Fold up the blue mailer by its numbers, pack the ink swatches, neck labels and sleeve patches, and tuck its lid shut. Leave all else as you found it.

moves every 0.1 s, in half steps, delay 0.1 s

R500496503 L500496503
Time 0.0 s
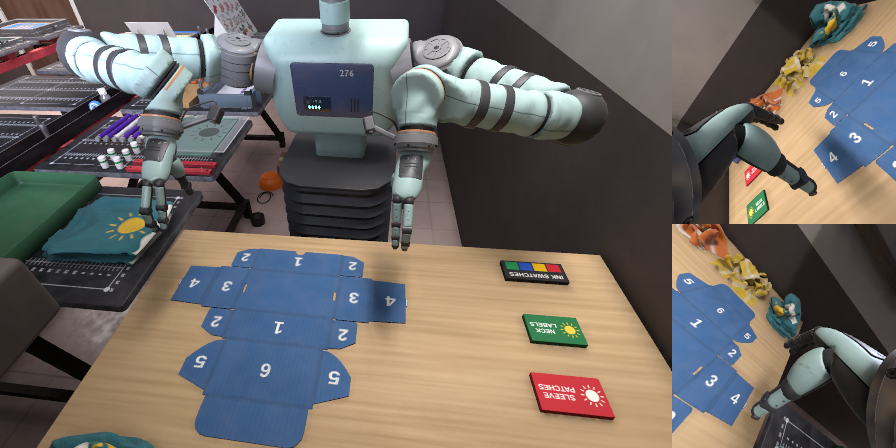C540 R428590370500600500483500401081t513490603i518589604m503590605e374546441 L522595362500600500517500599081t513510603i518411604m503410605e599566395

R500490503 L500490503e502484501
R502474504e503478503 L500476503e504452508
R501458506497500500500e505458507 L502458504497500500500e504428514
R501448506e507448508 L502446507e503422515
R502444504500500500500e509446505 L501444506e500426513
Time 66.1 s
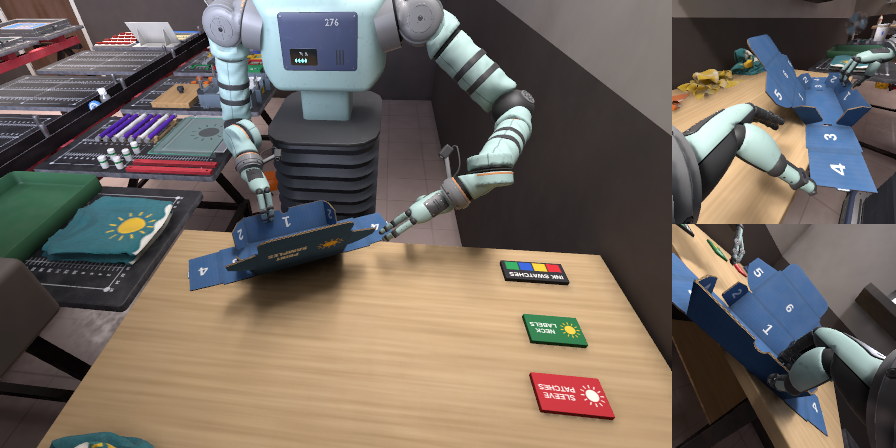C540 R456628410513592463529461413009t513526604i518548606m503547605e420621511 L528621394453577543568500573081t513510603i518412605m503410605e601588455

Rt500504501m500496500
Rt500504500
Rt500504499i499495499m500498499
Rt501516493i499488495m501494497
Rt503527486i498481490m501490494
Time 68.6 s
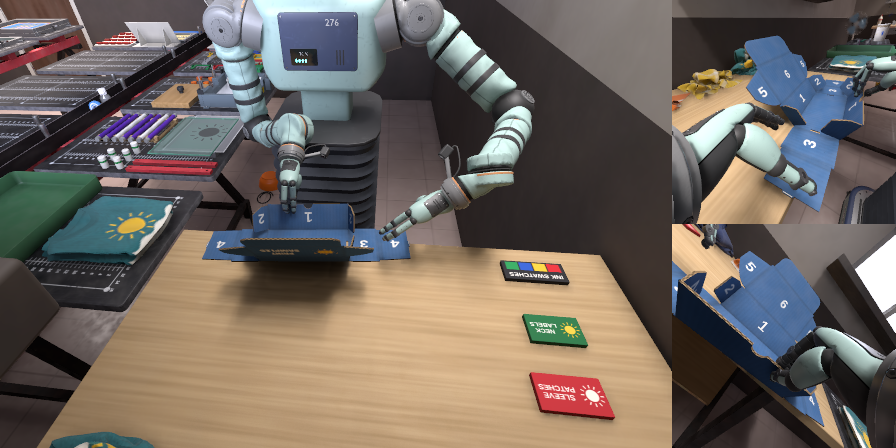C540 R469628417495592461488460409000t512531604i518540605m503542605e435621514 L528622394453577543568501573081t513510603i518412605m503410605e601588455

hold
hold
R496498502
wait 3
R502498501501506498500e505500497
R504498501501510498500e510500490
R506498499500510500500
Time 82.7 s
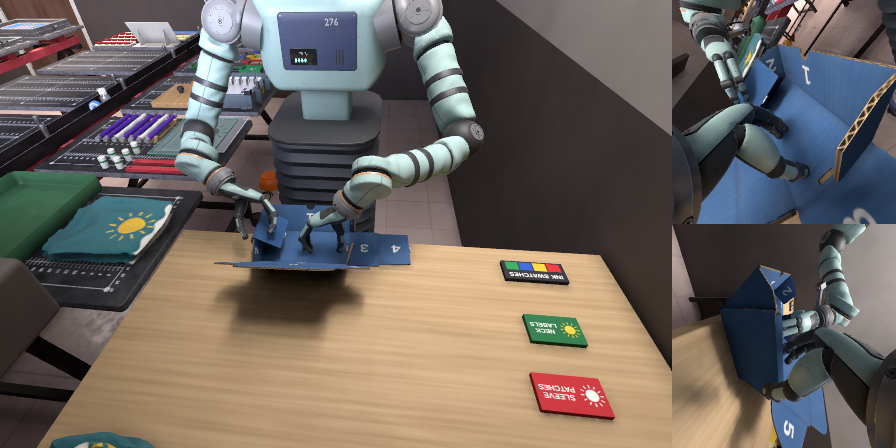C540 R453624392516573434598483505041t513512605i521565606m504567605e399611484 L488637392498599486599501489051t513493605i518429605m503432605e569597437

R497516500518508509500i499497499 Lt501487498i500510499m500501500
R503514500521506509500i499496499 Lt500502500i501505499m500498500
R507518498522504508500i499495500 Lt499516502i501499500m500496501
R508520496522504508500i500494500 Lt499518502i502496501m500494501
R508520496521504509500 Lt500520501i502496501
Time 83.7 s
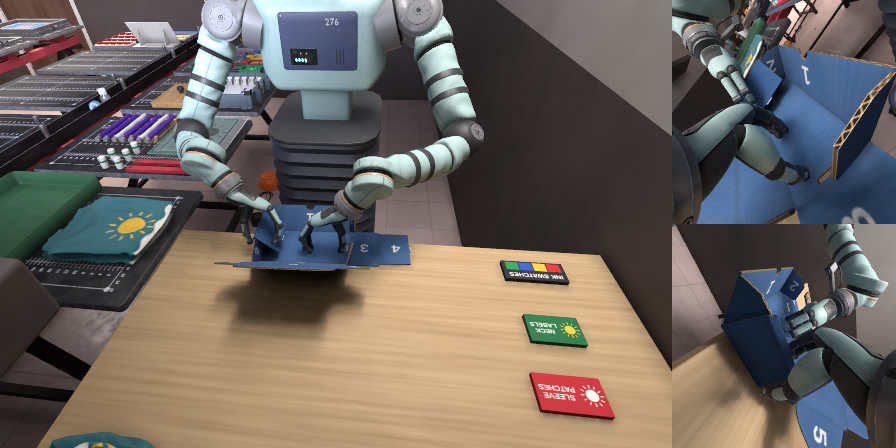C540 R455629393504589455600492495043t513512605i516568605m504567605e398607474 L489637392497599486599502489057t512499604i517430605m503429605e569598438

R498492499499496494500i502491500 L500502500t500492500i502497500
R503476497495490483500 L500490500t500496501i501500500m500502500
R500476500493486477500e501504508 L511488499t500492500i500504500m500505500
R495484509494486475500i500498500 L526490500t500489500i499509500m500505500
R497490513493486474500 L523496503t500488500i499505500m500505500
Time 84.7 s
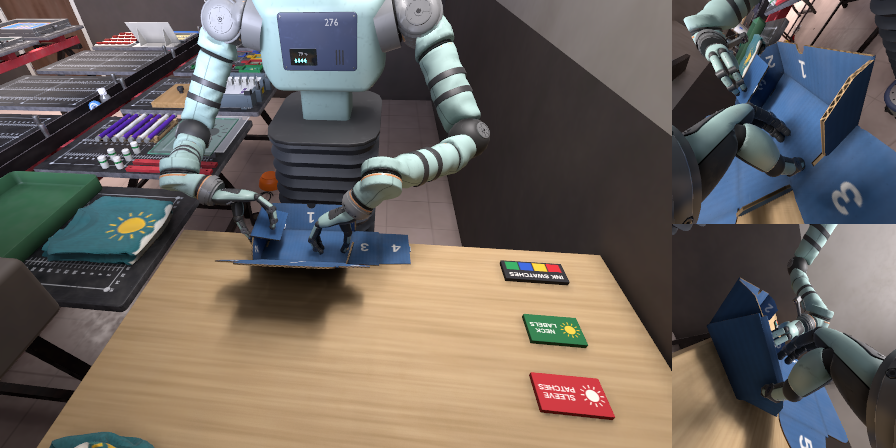C540 R455624394544576452589459517042t513511605i519563605m504567605e398609478 L493637392497599486599501489034t513484604i518438605m503438605e572597438

R499494502498482470500i499502500 L506512499t502483495i500513497m500505499
R503494500498484473500 Lt498518504i501488503m500493502
R513494500498490483500 Lt498523506i502481504
R526496500i500501500 Li502479504
R530500498 Lt499515503i501480503
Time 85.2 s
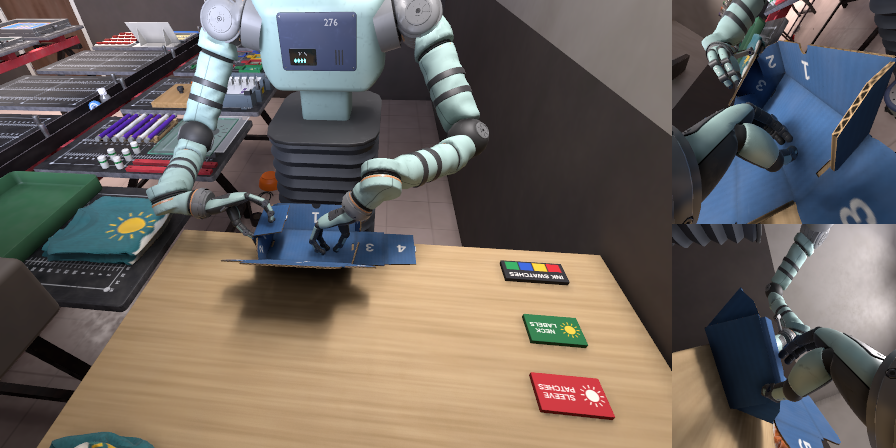C540 R456622395567561458574439529042t513512605i517566605m504567605e401610475 L493637392498599486599501489015t513472602i517448603m503440605e572597439

R527502498 Lt500514502i501481502
R524506499t501501499 Lt500513501i501482502
R522508498 Lt501511501i501484501
Lt501509500i501485501
Rt503502500 Lt501505500
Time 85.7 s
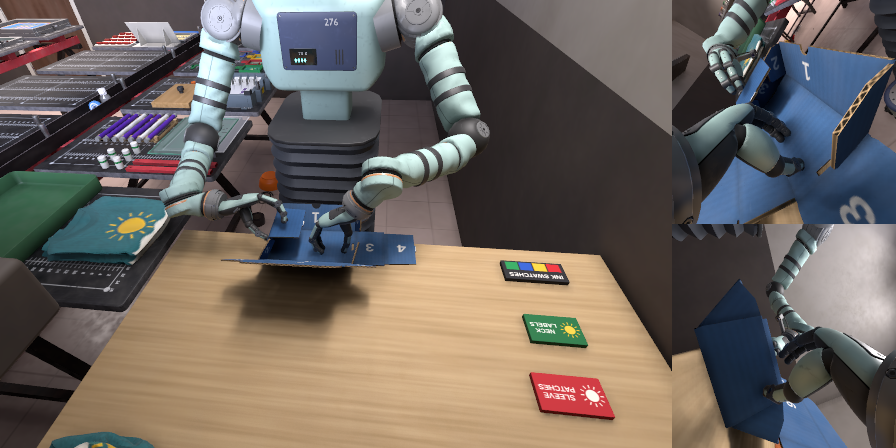C540 R463623395567561458574439530043t511512604i517567605m504567605e405611474 L493637392497599486599501489036t512487605i518438605m503437605e573597438

R492496501
R479488504t504502501 Lt501501500
R475480503505506509500 Lt501500501
R478476502511512519500 Lt501499501
R483474502512512523500 L499514502t501498501
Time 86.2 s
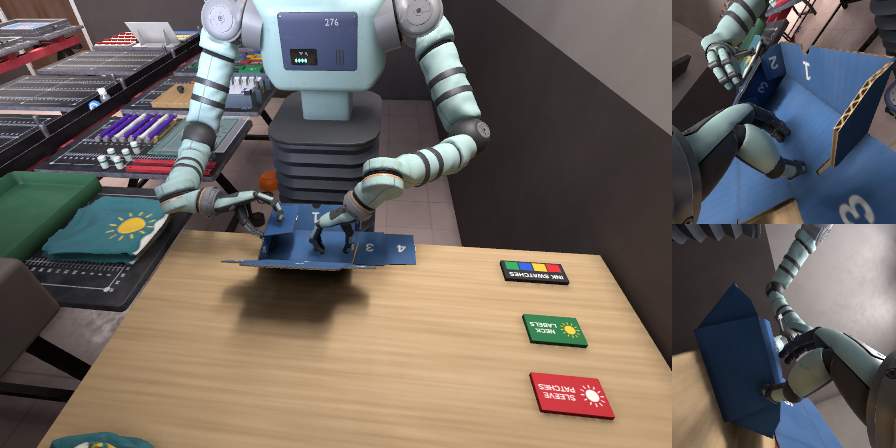C540 R459621395564564458576441527043t514511604i517567605m504567605e402610475 L493637392497599486599501489039t512489604i518436605m503437605e573597438

R487472500514512524500 Li500489501
R494470498514512524500t500502500 Lt501497500i500490501
R503470497516510525500t499501500 Lt502496500i501491501
R507470495516510525500t498499500 Lt502496499
R507470495516510525500 Lt502495499i501492500
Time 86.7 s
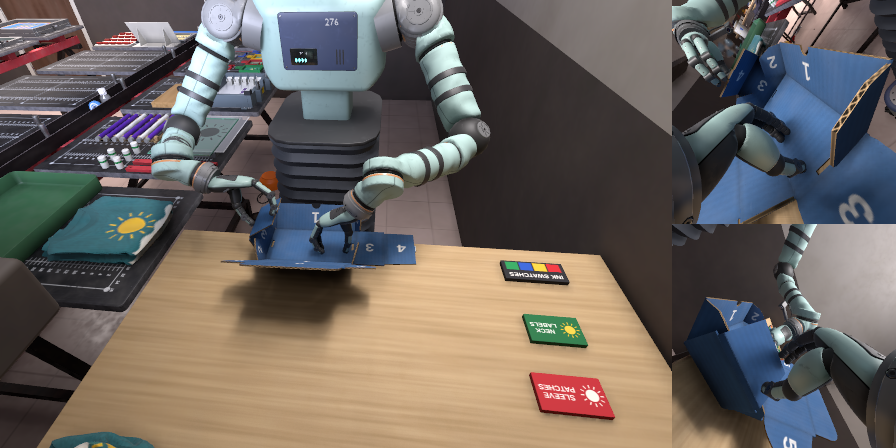C540 R456615395542582462590459511041t514513605i517567605m504567605e392603472 L493637392497599486599502489039t512488605i518435606m503437605e573597438

R505470497516510525500 Lt501495499
R505470497515510523500e491462460 Li500493500
R505476497513508518500 Lt501496500
R504482498509506515500 Li500494501
R501488498 Lt501496500
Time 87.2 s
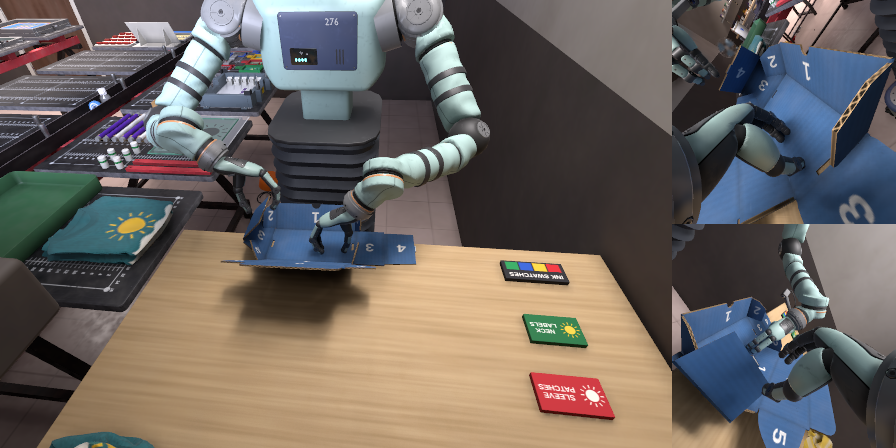C540 R458608394519594471598480498042t513512605i517567605m504567605e388593462 L493637392497599486599502489036t513485604i518435606m503437605e572597439

R500494500502500501500 Li500495501
Lt500497499i500495500
hold
Li501495500
Lt500499500i501496500
R498500499
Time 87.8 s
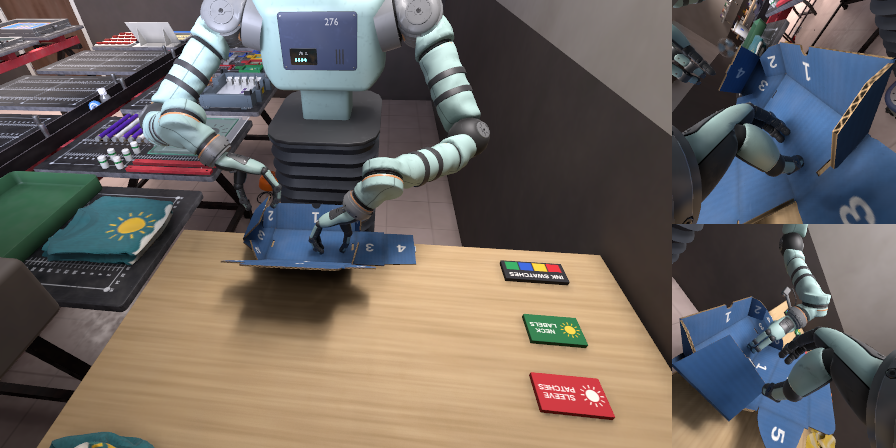C540 R458607394515595473599483496042t513512605i517567605m504567605e388591460 L493637392497599486599502489033t513482604i518436605m503437605e572597439

Lt500500501
Lt499501501i500497501
hold
Li500498501
Lt499502500
Rt500496500i500504500m500504500 L500512500499500492500i501498501
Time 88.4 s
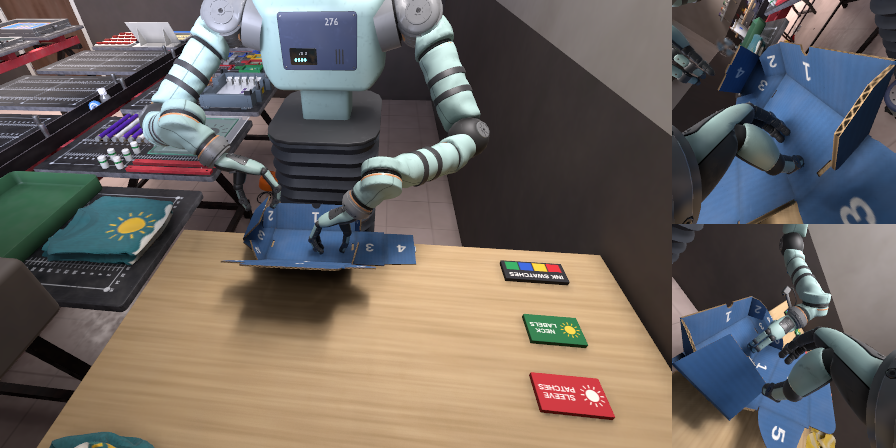C540 R458607394515595473598483496042t513512605i517567605m504567605e388591460 L493637392497599486599501489033t513482605i517436605m503437605e572597438

L499508502499498476500
L499500502497496472500t500506500i501492501m500495500
Rt500498500 L500490500497496482500t500511500i501485500m500490500
R500498500 L505468504t500515500i501478499m500485500e502490488
L510430510t500517500i501475497m500483500e514476486
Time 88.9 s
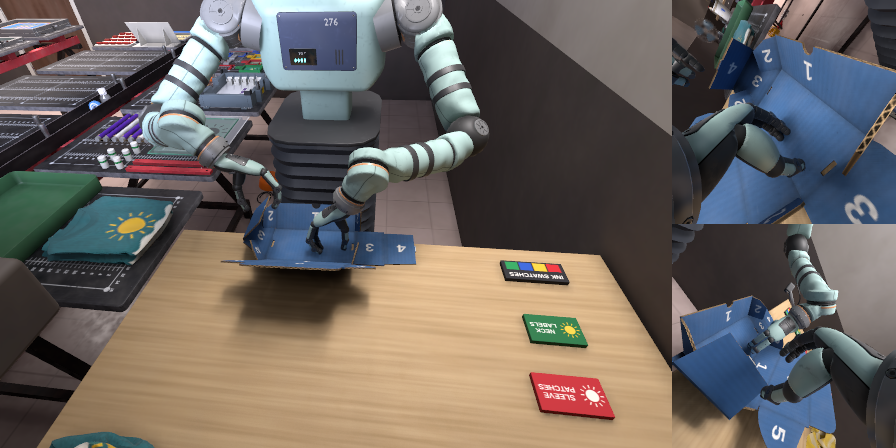C540 R457607394515595473598483496049t513509605i517571605m503570605e388591460 L492636392512598485599487491044t512488605i518431606m503433605e570593434

L517416514503496503500t500517499i500486498m500482500
L528430513511488506500i499496499
R519500502501502506500 L533454506517480508500
R558502498502504514500 L536476500521476509500
R586506492501506518500 L537492496522474510500
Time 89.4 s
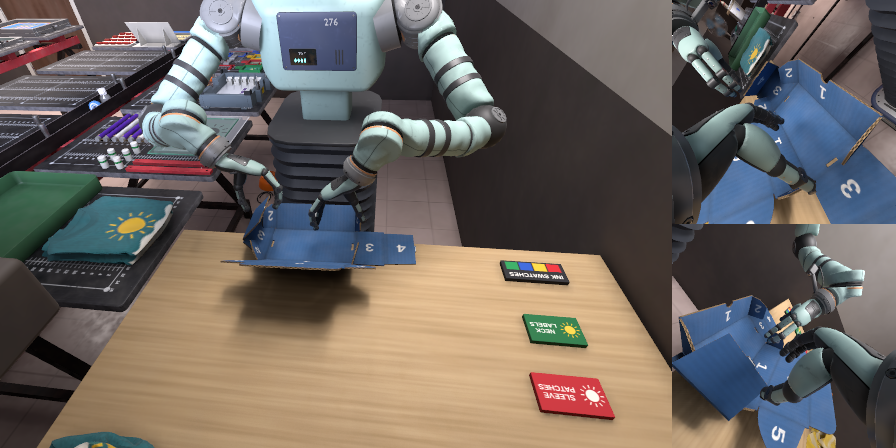C540 R459607394514595473599485496050t513508605i517571605m503571605e389591459 L498619394509599492600491499081t512509604i518412605m503411606e578586432

R593516493502508520500 L537498496522474510500i500497499
R577534497502506517500e565508467 L535500498521474512500
R547560499500504510500 L534500499521474512500
R523578500 L531500499522474510500
R507586501 L530498498521474509500
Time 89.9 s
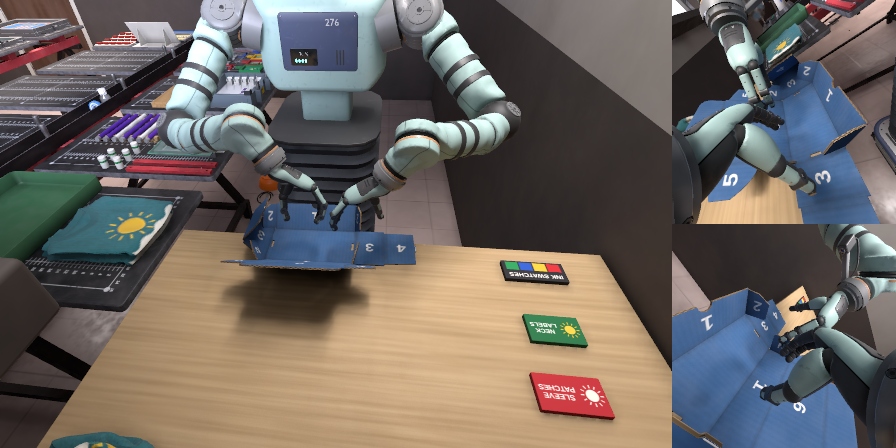C540 R479616392497597474599500490050t513508605i517571605m503571605e404592450 L508618394497599515597499523081t512510603i518412605m503410606e586586437

R502580501 L531500499520476511500
R502562501 L532500498521474512500
R503546503 L534502499522474510500
R502534501 L534502499520474511500
R499522502500500500500 L534502499520474511500
